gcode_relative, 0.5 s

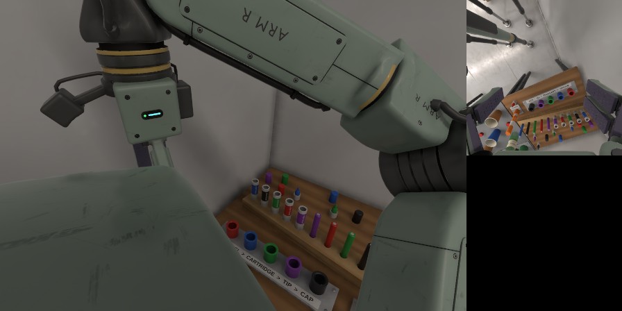R 221 326 1170, 0 0 -100, 0 100 0, 120. Base. Camera 197 79 1364, 39 76 -52, 89 -46 0

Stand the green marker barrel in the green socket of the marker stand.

G91 G1 X79.2 Y36.9 Z-54.8 A-0.1 B0.0 C-17.1 S66.1
